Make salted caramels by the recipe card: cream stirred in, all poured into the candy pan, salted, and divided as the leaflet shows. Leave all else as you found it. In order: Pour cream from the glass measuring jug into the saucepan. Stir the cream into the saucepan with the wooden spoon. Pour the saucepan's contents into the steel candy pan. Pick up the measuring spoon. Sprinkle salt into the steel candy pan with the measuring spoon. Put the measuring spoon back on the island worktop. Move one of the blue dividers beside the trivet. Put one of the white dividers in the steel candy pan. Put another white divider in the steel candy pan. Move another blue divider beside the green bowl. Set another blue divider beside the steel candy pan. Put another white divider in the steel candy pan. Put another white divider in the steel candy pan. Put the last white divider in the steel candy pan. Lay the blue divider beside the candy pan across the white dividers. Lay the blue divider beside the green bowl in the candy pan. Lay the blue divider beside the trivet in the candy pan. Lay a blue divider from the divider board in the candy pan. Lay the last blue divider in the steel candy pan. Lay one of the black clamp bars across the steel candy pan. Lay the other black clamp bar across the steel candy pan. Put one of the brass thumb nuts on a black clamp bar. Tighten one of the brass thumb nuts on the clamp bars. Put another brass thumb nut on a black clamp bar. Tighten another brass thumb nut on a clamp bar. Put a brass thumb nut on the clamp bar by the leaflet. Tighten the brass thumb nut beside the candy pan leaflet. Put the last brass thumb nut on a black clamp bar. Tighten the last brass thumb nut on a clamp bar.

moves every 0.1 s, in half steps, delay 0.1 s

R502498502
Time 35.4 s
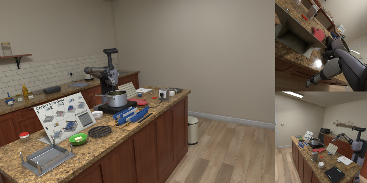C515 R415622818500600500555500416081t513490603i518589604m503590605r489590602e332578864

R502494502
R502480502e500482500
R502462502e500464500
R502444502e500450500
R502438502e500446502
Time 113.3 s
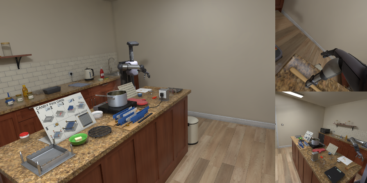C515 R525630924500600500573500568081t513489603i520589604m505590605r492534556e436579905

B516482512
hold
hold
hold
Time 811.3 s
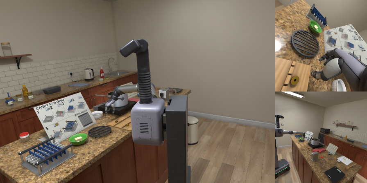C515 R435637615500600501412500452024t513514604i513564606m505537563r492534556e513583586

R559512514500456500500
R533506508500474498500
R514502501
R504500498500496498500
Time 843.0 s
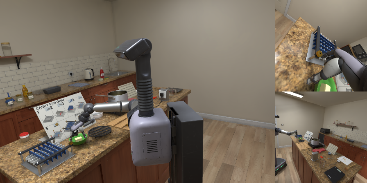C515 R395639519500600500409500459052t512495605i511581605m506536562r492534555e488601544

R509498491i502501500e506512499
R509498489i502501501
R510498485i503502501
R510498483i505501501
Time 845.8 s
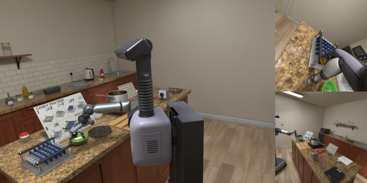C515 R396639511500600500409499458052t512495605i513581606m506536562r492534555e487601544

R489502509i498500499
R489502511
R489504511i497502499
R491504511
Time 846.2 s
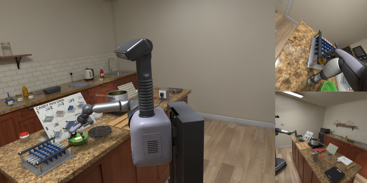C515 R394639512499600500409499458052t512495605i514581605m506536562r492534555e486599544

R493502509i496500500
R497502506
Ri498497501
Ri499496501
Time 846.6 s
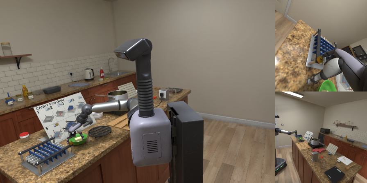C515 R393639513500600500409500458054t512495605i511586604m506536562r492534555e485598544

hold
Ri500495501
hold
R494502497t500508500i501498501
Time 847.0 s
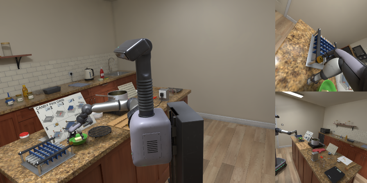C515 R393639514500600500409500458054t512495605i511586605m506536562r492534555e485598544

R485504494t500511500
R477504491t500510500
R471504487t500509499i501500500
R471502485t500509500
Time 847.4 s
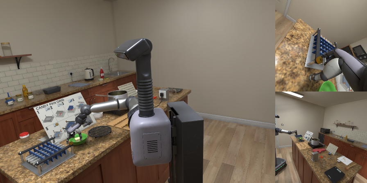C515 R391640513500600500409500458043t512505605i512584605m506536562r492534555e482594544

R471502487500500500500t500511500
R477502490t501500500i500499500
Rt501502499i500494501m500500499r500500499
R496500496t500500499i500496499m499500500r500500501
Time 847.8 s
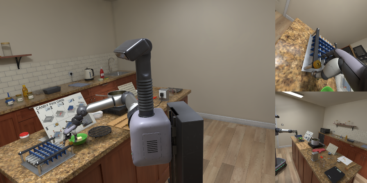C515 R385641511500600500409500458032t513514605i513582606m506536562r492534555e476586542

R500498498500500500500t500501500i500495499
Rt500502500i500497498m500500501r500500501
Ri500493499
Rt500503500i500491499
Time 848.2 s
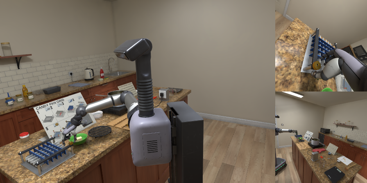C515 R385641511500600500409500458028t513514604i513573606m505536562r492534556e475585542

Rt500503500i500489500
Ri500495500
Ri500496500
Rt500502500i500497500r500500499
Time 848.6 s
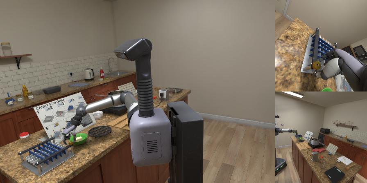C515 R385641511500600500409500458019t513518604i513563605m505536562r492534556e475585542

Rt500507499i500492499m500500498r500500498
Rt500502500i500497500m499500500r500500499
Rt500498500i500501500m500500501r500500501
Rm500500501r500500501
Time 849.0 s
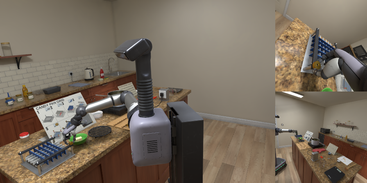C515 R385641511500600500409500458014t513521604i513557605m505536561r492534555e476585542

hold
hold
hold
hold
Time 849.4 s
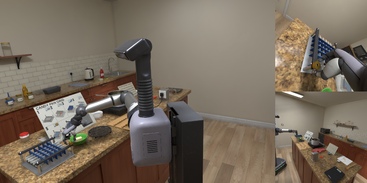C515 R385641511500600500409500458018t513518604i513560605m505536562r492534555e476585542

hold
Rt500504500i500496500
hold
Rt500504500i500496500
Rt500499500i500496500
Ri500496500
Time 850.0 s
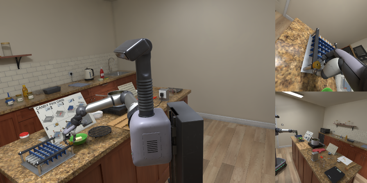C515 R385641511500600500409500458013t513521604i513556605m505536562r492534555e476585542

Ri500496500
Rt500501500i500499500
Rt500506499i500495498m500500499r500500499
Rt500511498i501491497m500500497r500500497
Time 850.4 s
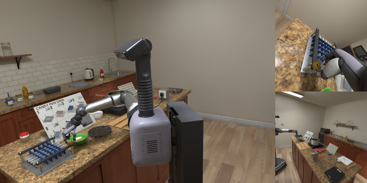C515 R385641511500600500409500458013t513520604i513554606m505536562r492534555e475585542

Rt501511498i502490497
Ri502490497m500500497
Rt501511498i502489497m500500497r500500498
Rr500500498
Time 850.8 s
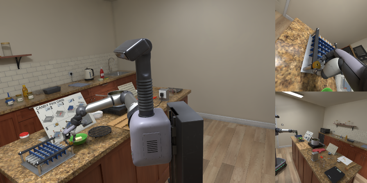C515 R385641511500600500409500458010t513522604i514553605m505536559r492534553e475585542

Rt501511497m500500497r500500498
Ri501488496r500500498
Rt501512497m500500497r500500498
Rr500500498
hold
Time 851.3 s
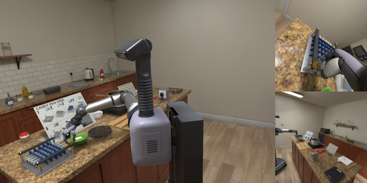C515 R385641511500600500409500458010t513522604i513553605m505537555r492534549e476585542

Rt501510498i502490497m500501499r500501498
Rt501506499i501494499m500501499
Rt501504499i501495499m500501500r500501500
Rm500500501
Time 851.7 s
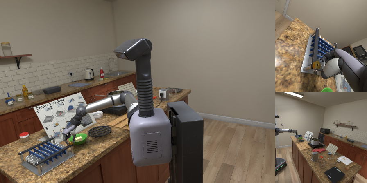C515 R385641511500600500409500458011t513522604i513553605m505537553r492535547e476585542

Rt501505499
Rm500500501r500500501
Rt501506499
Ri501494498
hold
Rt501507499i501493498
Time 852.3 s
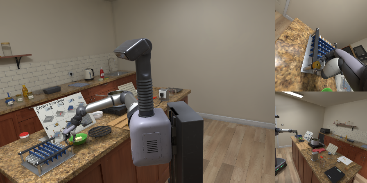C515 R385641511500600500409500458011t513521604i513553605m505537554r492535549e476585542

hold
Rm500500499r500501499
Rt501508498i501492498m500500501r500500501
Rt500496500i500503500m500500502r500499502
Rt498495500i501505500m500500503r500499503
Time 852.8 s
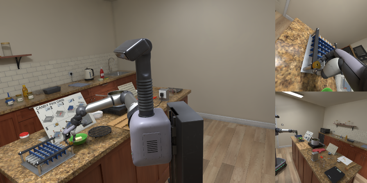C515 R385641511500600500409500458011t513522604i513553605m505537555r492535549e475585542

Rt494497500i506503500
Rt489501500i511499500m500500502r500500502
Rt487505500i512495500m500500502
Rt491507500i508493500
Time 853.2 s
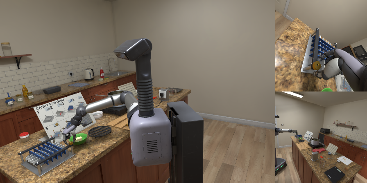C515 R385641511500600500409500458015t504519605i522556605m505537558r492535552e475585542

Rt499509500i502492499r500500501
Rt507512499i495488497m500500501
Rt511514498i492486495r500500501
Rt511507499i493489496
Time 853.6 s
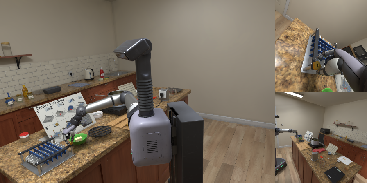C515 R385641511500600500409500458002t502528605i526548605m505537559r492535553e475585542

R502498498i493490496m500500501
Rt511507499
Rt510508498i493489495r500500501
Rt511509497
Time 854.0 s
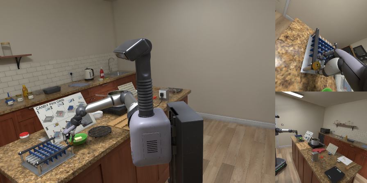C515 R385641511500600500409500458005t504526605i523549605m505537560r492535553e476585542

Rt511510496i494489494
Rt511512496i495488495
Rt510513496i495487495
hold
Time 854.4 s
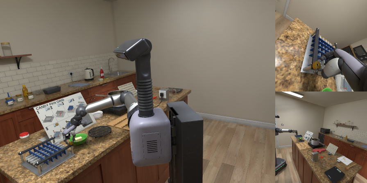C515 R385641511500600500409500458009t510523605i516552605m505537560r492535554e476585542

Rt503498500i498501500
Rt501496500i499504500
Rt501495500i499505500
Rt497497500i503504500
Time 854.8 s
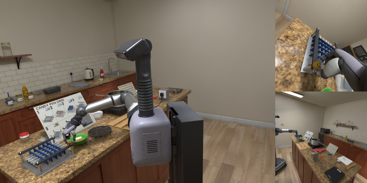C515 R385641511500600500409500458014t513519605i513555605m505537560r492535554e476585542

Rt491500500i509500500
Rt486504500i514496500
Rt487507500i512494500
Rt494508500i505492500
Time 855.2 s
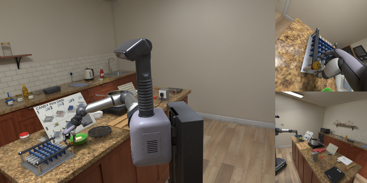C515 R385641511500600500409500458014t502519605i524555606m505537560r492535554e476585542

Rt503511499i497489498
Rt510514498i492486496
Rt513509499
hold
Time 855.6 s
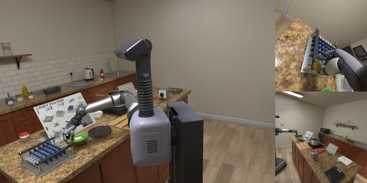C515 R385641511500600500409500458002t501528605i525548605m505537560r492535554e476585542

Rt511507499i494490496
Rt510508498i493489495
Rt511509497
Rt511510496i493489494
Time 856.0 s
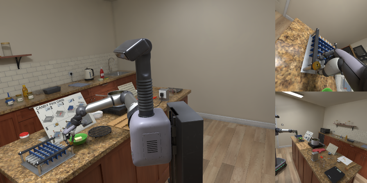C515 R385641511500600500409500458006t504525605i522549606m505537560r492535554e476585542

Rt512511496
Rt511513496i495488495
Rt509514496
Rt504500500i498501500
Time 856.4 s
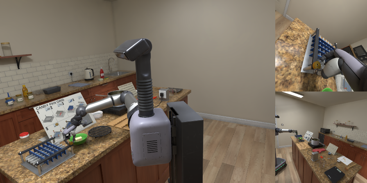C515 R385641511500600500409500458010t511522605i514552605m505537560r492535554e476585542

Rt502497500i499503500
Rt501495500i499505500
Rt499497500i501504500
Rt493499500i506502500
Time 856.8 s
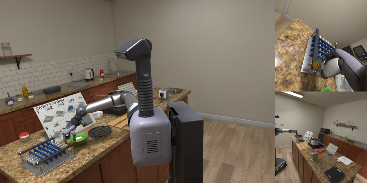C515 R385641511500600500409500458016t514518605i513556605m505537560r492535554e476585542

Rt487503500i512497500
Rt486506500i513494500
Rt491508500i508493500
Rt500510500i500491499
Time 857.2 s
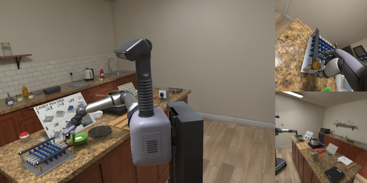C515 R385641511500600500409500458012t500521605i526553606m505537560r492535554e476585542

Rt508513499i494488497
Rt511513498i492486495
Rt512507499i494489496
Ri494489496
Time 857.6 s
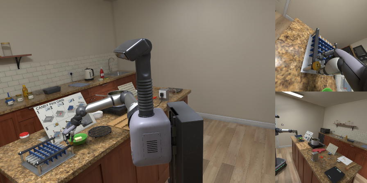C515 R385641511500600500409500458002t501528605i525548605m505537560r492535554e476585542

Rt511507498i493489495
Rt511508498
Rt512509497i494489495
Rt512510496i495488494
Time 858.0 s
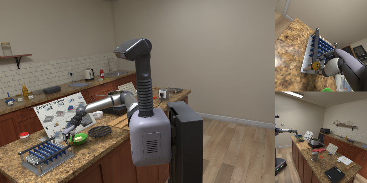C515 R385641511500600500409500458006t505525605i521550606m505537560r492535554e476585542

Rt511511496i495488495
Rt510513496
hold
Rt504498500i498502500
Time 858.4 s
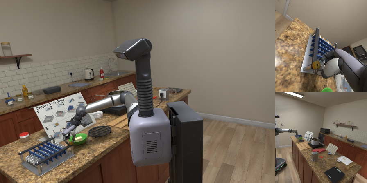C515 R385641511500600500409500458009t511523605i515552605m505537560r492535554e476585542

Rt503494500i498505500
Ri498505500
Rt497497500i504503500
Rt490501500i510499500
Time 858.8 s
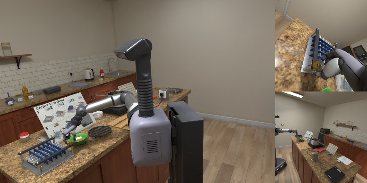C515 R385641511500600500409500458017t513518605i513556605m505537560r492535554e476585542

Rt486505500i514495500
Rt487507500i510494500
Rt496509500i504492499
Rt505512499i496489497
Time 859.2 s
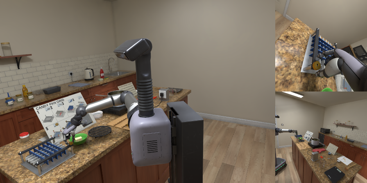C515 R385641511500600500409500458010t498522605i527552606m505537560r492535554e476585542

Rt511514498i492486496
Rt512508499
Ri493489496
Rt511507499
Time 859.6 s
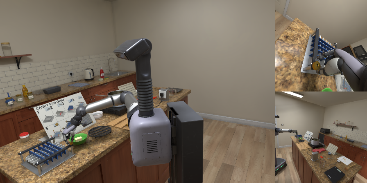C515 R385641511500600500409500458003t502528605i525549606m505537560r492535554e476585542

Rt511508498i493489495
Rt511509497
Rt512510496i494488494
Ri495488494
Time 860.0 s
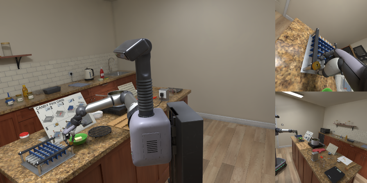C515 R385641511500600500409500458007t505525605i520551606m505537560r492535554e476585542

Rt511512496i496487495
hold
Rt504499500i498501500
R502498496t503496500i499504500
